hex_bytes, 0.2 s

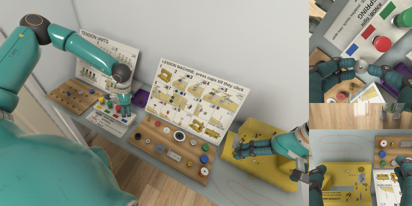R 339 411 142, 0 100 0, -90 0 44, 126, tips 0 -75 146, 12 74 147, -12 74 147. L -106 586 448, -1 100 -1, -18 1 98, 19, tips 0 20 130, 12 -16 131, -12 -16 130. Base. Camera 656, 4 75 66, 100 -6 0

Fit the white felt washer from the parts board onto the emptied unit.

8008008008008008000008008008008008008008008008007E57F483F800800800F7D800800800800800800800800800800800800
